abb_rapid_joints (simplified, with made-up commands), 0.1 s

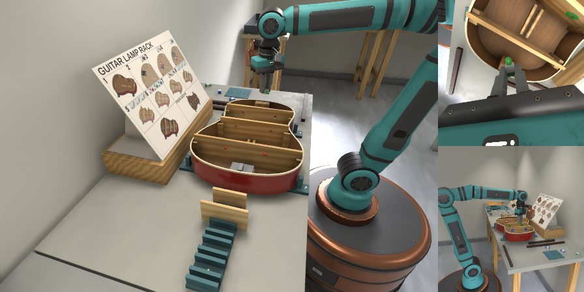R joints 12 -18 114 -1 84 55, 464 -89 153, 0 -1 -100, 92 39 -1, 15. Camera 635 788 549, 0 -80 -60, -100 1 -2
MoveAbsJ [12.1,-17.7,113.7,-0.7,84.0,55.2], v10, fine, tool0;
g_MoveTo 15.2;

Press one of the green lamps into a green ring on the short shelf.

MoveAbsJ [4.8,-12.3,107.2,-0.4,85.0,87.9], v400, fine, tool0;
g_MoveTo 8.2;
